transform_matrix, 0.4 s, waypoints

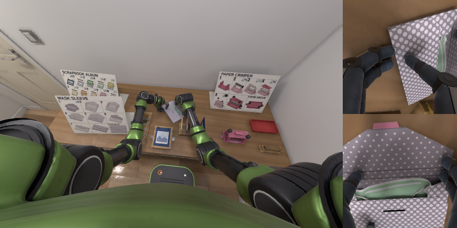R 622 -18 18, 7 -10 -99, -77 -63 2, 117, tips 0 -68 145, 12 67 147, -12 67 147. L 602 118 23, 11 -30 -95, 33 -89 32, 15, tips 0 16 145, 12 -16 147, -12 -16 147. Base. Head 6 60. Camera 99 8 826, 50 5 -87, 10 -99 0
right matrix: 0.629 -0.775 0.066 0.622 -0.768 -0.632 -0.104 -0.018 0.123 0.015 -0.992 0.018; gripper: 0.117; thumb: 0.000 -0.068 0.145; index: 0.012 0.067 0.147; middle: -0.012 0.067 0.147
left matrix: 0.938 0.331 0.107 0.602 0.348 -0.888 -0.300 0.118 -0.005 0.318 -0.948 0.023; gripper: 0.015; thumb: 0.000 0.016 0.145; index: 0.012 -0.016 0.147; middle: -0.012 -0.016 0.147
base: 0.000 0.000 0.000
head: 0.103 1.048

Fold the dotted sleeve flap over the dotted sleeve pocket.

right matrix: 0.624 -0.779 0.070 0.623 -0.772 -0.628 -0.101 -0.018 0.123 0.009 -0.992 0.025; gripper: 0.118; index: 0.012 0.066 0.147; middle: -0.012 0.067 0.146
left matrix: 0.938 0.332 0.104 0.601 0.348 -0.890 -0.296 0.118 -0.006 0.314 -0.949 0.019; gripper: 0.014; thumb: 0.000 0.017 0.146; index: 0.012 -0.011 0.145
